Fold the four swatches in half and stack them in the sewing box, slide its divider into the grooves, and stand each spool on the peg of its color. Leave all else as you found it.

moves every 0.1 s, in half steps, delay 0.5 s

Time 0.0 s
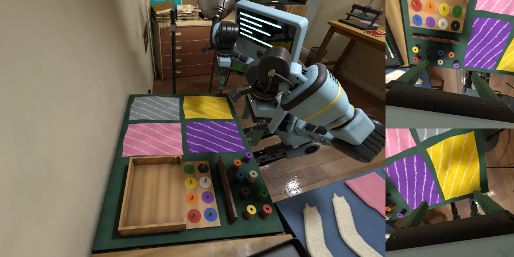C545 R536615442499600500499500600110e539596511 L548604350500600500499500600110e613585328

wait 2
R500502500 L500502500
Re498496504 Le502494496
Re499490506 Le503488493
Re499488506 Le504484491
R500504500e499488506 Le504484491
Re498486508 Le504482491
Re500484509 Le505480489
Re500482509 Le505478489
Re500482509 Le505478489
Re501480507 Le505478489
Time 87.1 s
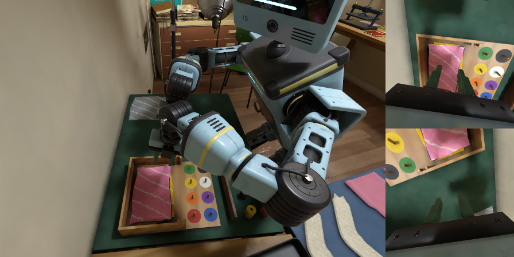C545 R481633375479598500402479501038e508592450 L478635339479598500598521498038e550585291

B500492491
B500492492
B500493493
B500494494
B500495495
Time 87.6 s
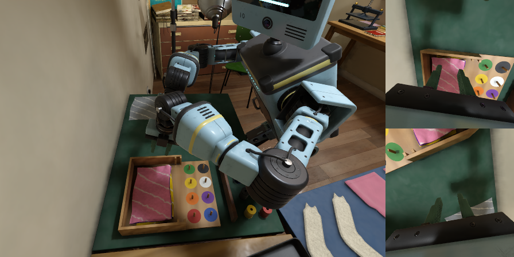C545 R479633384479598501402479505038e508592457 L475635349479598501598521495038e545585297

B500496496
B500497496
hold
hold
hold
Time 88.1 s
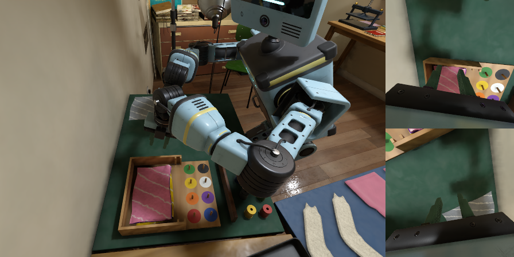C545 R477633392479598501402479507038e509592464 L473635356479598501597521492038e541585303

hold
hold
hold
hold
hold
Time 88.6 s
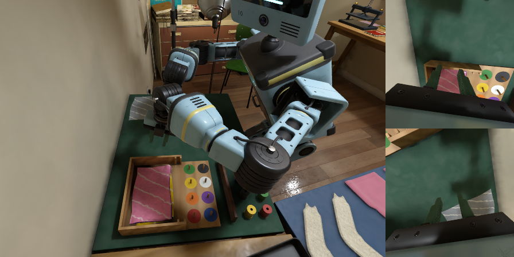C545 R477633394479598502403479508038e509592467 L472635358479598502597521491038e540585305

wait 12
R496500514 L498500514
R493500530501498498500 L495500529501498498500
R486502549500498496500 L493502548500498496500
R484504563500496496500 L491502562500496496500
R480506577500496496500 L488504576500496496500
R476506584499496493500 L487506584500496496500e446492563
R474508587499494493500 L484510585499494493500e449490567
R475510586501494494500 L483510583501494494500
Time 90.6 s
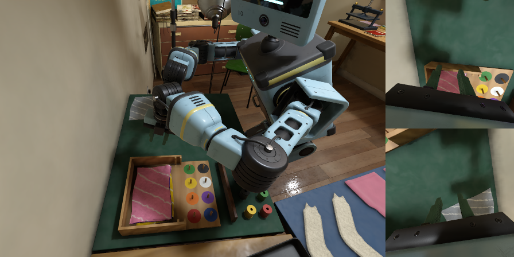C545 R476633397479598502402479508038e508593469 L472635361479598502598521492038e538585306

R478514580501496494500e499506568 L485512579501494494500
R478516576502496492500 L484514576501494494500
R477516573501494494500 L483518574501496494500
R478518571499494493500 L482518571501496494500
R479520568499496493500 L482520567500494496500
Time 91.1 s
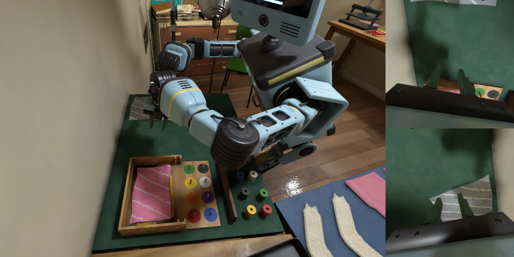C545 R470635417484599500401484504038e505596489 L468636381484599501599516496038e526583321

R478524565501496494500 L484522563500494496500
R478524560501494494500 L483524560501496494500e484508568
R479526559501494494500 L484526559501496494500
R480526557501496494500 L483526556500494496500
R482530553501496494500 L484530552500494496500
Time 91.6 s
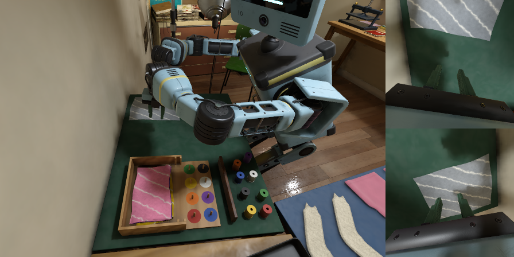C545 R464639440491600500400491498038e506600508 L463641404491600500600509501038e514586344

R484530543500496496500 L485530546500498496500
R486532535500498496500 L486532535500500496500
R489530524 L489530524
R492526516 L493526514501500498500
R498514508 L497514507
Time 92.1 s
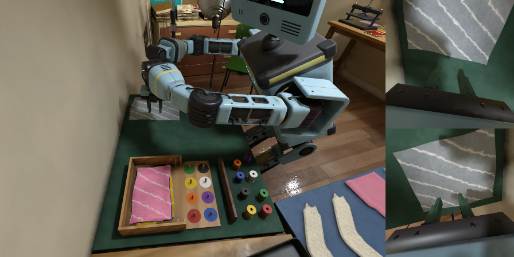C545 R458646456497600500400497494038e508602516 L459648419497600500600503506038e511590363

R499504502 L498504504
hold
hold
R498508499 L500508500
R498516499 L500516500
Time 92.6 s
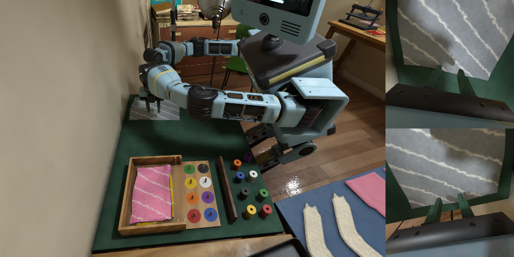C545 R455654463500600500400500492038e509606518 L456655426500600500600500507038e511595372

R497520501 L500522500
R496520500 L500522500
R496518500501500498500 L501520498
R497516501 L500516500
R500510500 L500510500
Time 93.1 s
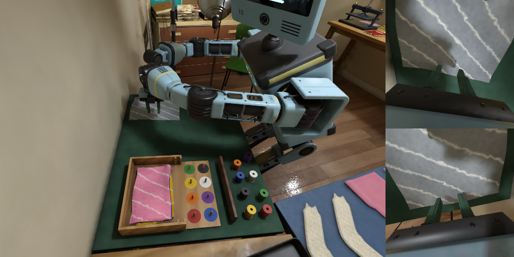C545 R454656463499600500400499492038e509607518 L456657427500600500600500507038e511596373

R500508500 L500508500
R500506500 L500506500
R500506500 L500506500
R500504500 L500504500
L500504500
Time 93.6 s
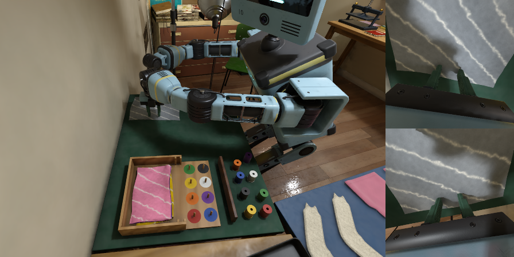C545 R454660463500600500400500492038e509609517 L456662427500600500600500507038e511599373

R500506500
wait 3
R500506500500500500490 L500506500500500500490
R500506500500500500490 L500506500500500500490
L500506500500500500490
R502506501499500497503 L500506500
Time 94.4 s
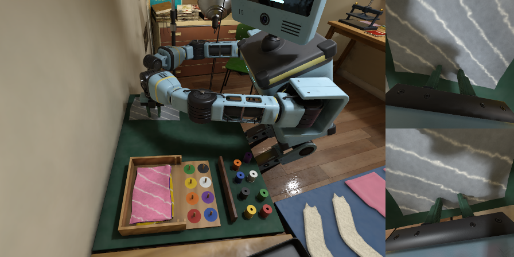C545 R454661463500600500400500492037e509609517 L456663427500600500600500507038e511599373

R502506501499500497497 L500506500500500500495
hold
R500506500
hold
R500506500501500498493 L498506499500500500494
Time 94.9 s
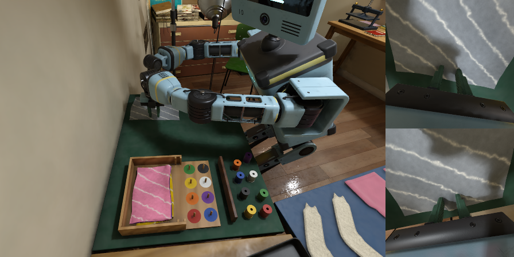C545 R454661463499600500400499493028e509609517 L456663427500600500600500507029e511599373

hold
hold
R502506501500500500496 L500506500500500500494
hold
hold
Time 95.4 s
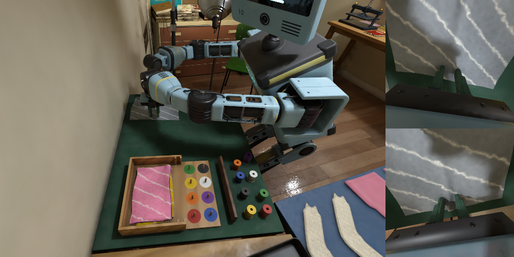C545 R454661463499600500400499493020e509609517 L456663427500600500600500507020e511599373

hold
R502506501501500498494 L500506500501500498495
hold
hold
hold
R500506500501500498495 L500506500500500500495
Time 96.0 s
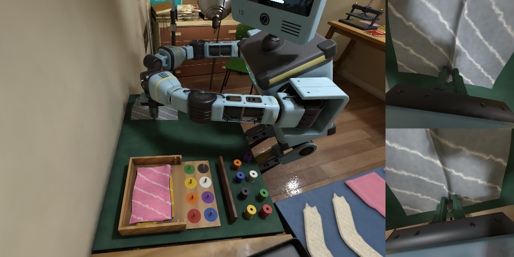C545 R454661463499600500400499493015e509609517 L456663427500600500600500507015e511599373

R500506500501500498495 L500506500500500500495
hold
hold
hold
hold
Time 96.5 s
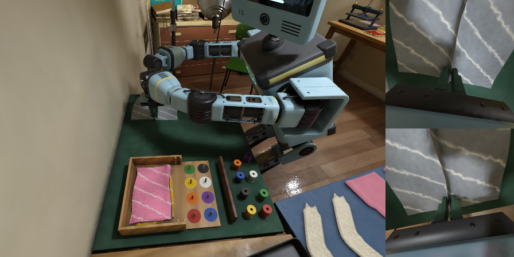C545 R454661463500600500400500493003e509609517 L456663427500600500600500507002e511599373

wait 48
R500494500e499490506 L500494500
R500480500 L500480500e496484498
R499458502 L500460500e497470496
R500442500 L501442498
R500436500 L501436498
R498434499 L499434497
R500432500 L500434500
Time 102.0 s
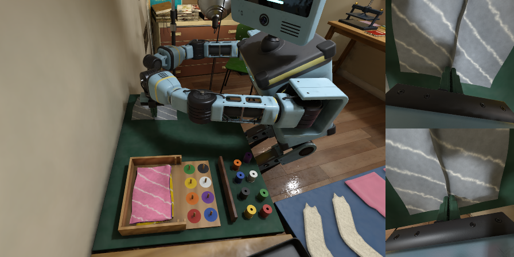C545 R454660463500600500400500493003e509608517 L456662427500600500600500507002e511599373

R500432500 L500432500499500502500
R500434500499506506500 L498432499498504508500
R501434498499510515500e504464515 L495432497499510515500e505456485
R504432497500514520500 L490434498500514518500e508454479
R506434496501514521500 L489434495500514520500
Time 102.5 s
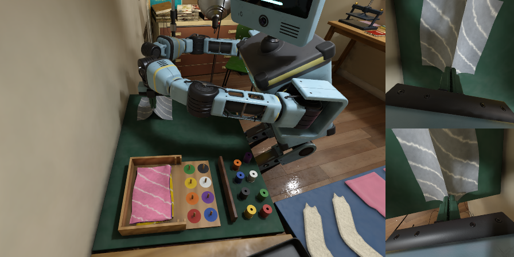C545 R454642463500600500400500493003e508600517 L456644427500600500600500507002e511589372

R511438494500514518500 L487436494500514518500
R511440494500512518500 L486440496500514518500
R509456495500510513500 L489454495500510513500
R506470496500506509500 L493468497500506509500
R503486499500504504500 L495484497500504504500
